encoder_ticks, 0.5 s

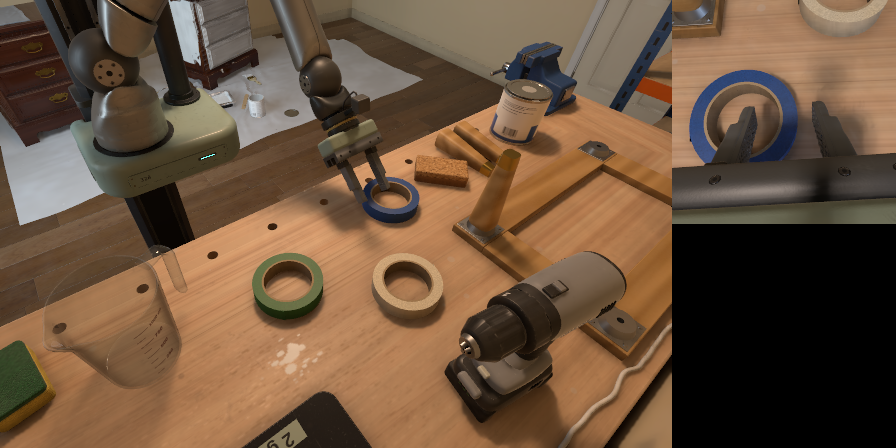R joints 97 -39 135 124 -134 8 2, 492 304 51, 71 4 -71, 5 -100 0, 50. Torso joints 534. Camera 884 -93 519, -55 44 -71, 60 80 3
3152,1600,3580,3454,529,2142,2071,50,534

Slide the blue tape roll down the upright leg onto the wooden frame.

3232,1573,3661,3433,501,2185,2092,50,534
